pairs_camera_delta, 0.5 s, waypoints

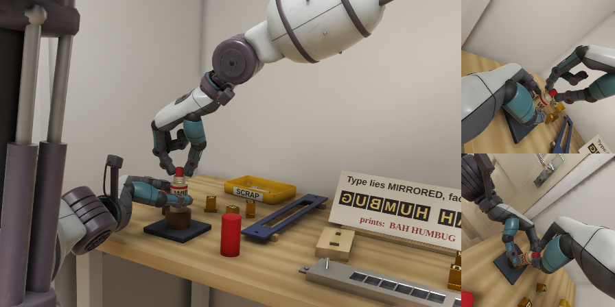R -101 27 999, 0 90 44, -97 -10 21, 4, tips 22 41 153, 24 75 154, 9 56 79. L -111 84 1006, 82 10 57, 55 19 -82, 47, tips 21 -24 153, 30 -92 155, 6 -91 154. Base. Camera 366, 5 -98 -20

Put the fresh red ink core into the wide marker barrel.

R: position x=+0 y=+1 z=+0 grip=+8 thumb thumb_x=+0 thumb_y=-6 thumb_z=+0 index index_x=-1 index_y=+5 index_z=+0 middle middle_x=+0 middle_y=+0 middle_z=+1 | L: position x=+0 y=+0 z=+0 rotation rx=+0.0 ry=+0.1 rz=-0.2 grip=+1 thumb thumb_x=+0 thumb_y=+0 thumb_z=+0 index index_x=+0 index_y=+0 index_z=+0 middle middle_x=+0 middle_y=+0 middle_z=+0 | base forward=+0 left=+0 turn_left=+0.0
